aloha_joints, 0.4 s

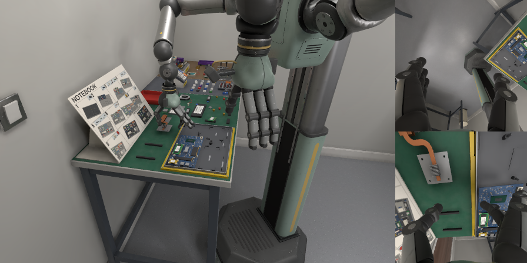R joints 86 40 -118 111 -56 -15 8, 448 -175 73, 6 8 -99, -85 53 -1, 74, tips 0 -46 145, 23 98 133, 0 45 147, -23 101 130. L joints 150 66 -138 128 -84 22 -126, 397 362 359, 0 0 -100, 1 -100 0, 126, tips 0 76 145, 23 -74 147, 0 -74 147, -23 -74 147. Torso joints 889. Base. Camera 647 771 620, -28 -81 -52, -94 33 0
[2.623, 1.145, -2.414, 2.235, -1.465, 0.384, -2.196, 1.00, 0.000, 0.076, 0.145, 0.023, -0.074, 0.147, 0.000, -0.074, 0.147, -0.023, -0.074, 0.147, 1.495, 0.705, -2.056, 1.932, -0.979, -0.260, 0.141, 0.59, 0.000, -0.046, 0.145, 0.023, 0.098, 0.133, 0.000, 0.045, 0.147, -0.023, 0.101, 0.130, 0.889, 0.000, 0.000, 0.000]

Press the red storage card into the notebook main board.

[2.621, 1.144, -2.415, 2.236, -1.463, 0.382, -2.195, 1.00, 0.000, 0.076, 0.145, 0.023, -0.074, 0.147, 0.000, -0.074, 0.147, -0.023, -0.074, 0.147, 1.507, 1.045, -2.108, 2.000, -0.866, -0.250, -0.157, 0.60, 0.000, -0.047, 0.145, 0.023, 0.102, 0.129, 0.000, 0.046, 0.147, -0.023, 0.103, 0.129, 0.890, 0.000, 0.000, 0.000]
